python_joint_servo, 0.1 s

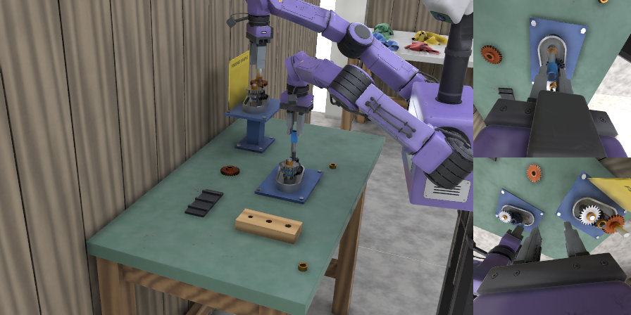R joints 127 13 60 32 70 143 -70, 611 -220 352, -1 0 -100, 50 -86 0, 42. L joints 123 -10 67 67 -19 -96 -9, 467 -126 167, 0 0 -100, -97 25 0, 21. Torso joints 714. Base. Camera 337 1485 807, 17 -89 -42, -98 -20 2
right.servo_j([2.214, 0.221, 1.048, 0.566, 1.225, 2.491, -1.214])
right.gripper.move(0.042)
left.servo_j([2.146, -0.172, 1.169, 1.165, -0.332, -1.682, -0.165])
left.gripper.move(0.021)
torso.move(0.714)
base.move(0.000, 0.000, 0.000)

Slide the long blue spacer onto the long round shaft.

right.servo_j([2.214, 0.222, 1.049, 0.568, 1.225, 2.490, -1.213])
left.servo_j([2.096, -0.174, 1.137, 1.205, -0.408, -1.589, -0.181])
left.gripper.move(0.017)
